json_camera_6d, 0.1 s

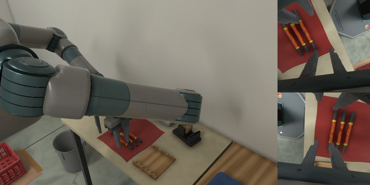R -72 222 1191, 6 81 58, 72 -44 53, 36. L -163 171 1261, 6 81 58, -89 30 -34, 36. Base. Camera 916, -6 -81 -58
{"right": {"position": [-0.072, 0.222, 1.191], "rotation": [-0.689, -0.389, 0.612, 0.723, -0.438, 0.534], "gripper": 0.036}, "left": {"position": [-0.163, 0.171, 1.261], "rotation": [0.452, 0.496, -0.742, -0.890, 0.303, -0.340], "gripper": 0.036}, "base": [0.000, 0.000, 0.000]}

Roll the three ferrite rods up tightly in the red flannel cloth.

{"right": {"position": [-0.068, 0.238, 1.174], "rotation": [-0.689, -0.387, 0.613, 0.723, -0.436, 0.537], "gripper": 0.036}, "left": {"position": [-0.153, 0.185, 1.251], "rotation": [0.606, 0.430, -0.670, -0.793, 0.394, -0.464], "gripper": 0.036}, "base": [0.000, 0.000, 0.000]}
